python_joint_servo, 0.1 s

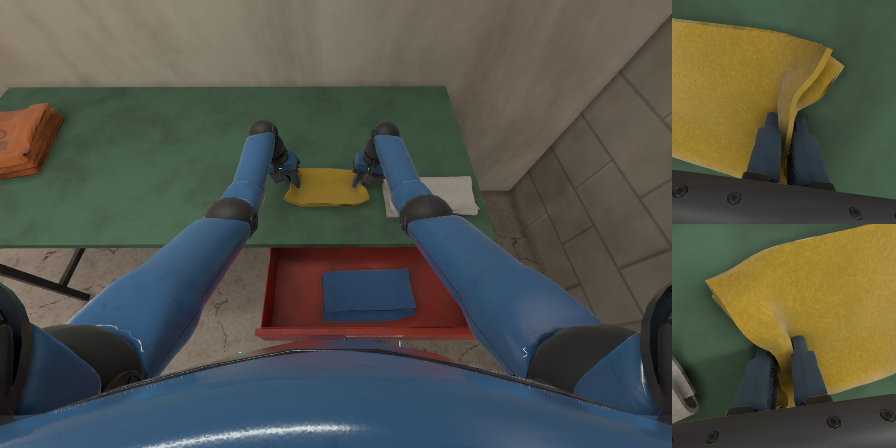R joints -7 48 36 15 -81 9, 685 -80 840, 2 26 -97, 6 96 26, 19. L joints -2 47 39 15 -87 -3, 681 141 846, -1 -26 -97, 6 96 -26, 13. Torso joints 677. Base. Head 0 60. Camera 96 -1 1586, 50 0 -87, 0 -100 0
right.servo_j([-0.128, 0.839, 0.626, 0.261, -1.420, 0.160])
right.gripper.move(0.019)
left.servo_j([-0.026, 0.818, 0.684, 0.263, -1.511, -0.054])
left.gripper.move(0.013)
torso.move(0.677)
base.move(0.000, 0.000, 0.000)
head.move(-0.001, 1.051)

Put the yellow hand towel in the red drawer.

right.servo_j([-0.130, 0.838, 0.622, 0.261, -1.416, 0.161])
right.gripper.move(0.009)
left.servo_j([-0.027, 0.822, 0.675, 0.262, -1.507, -0.054])
left.gripper.move(0.007)
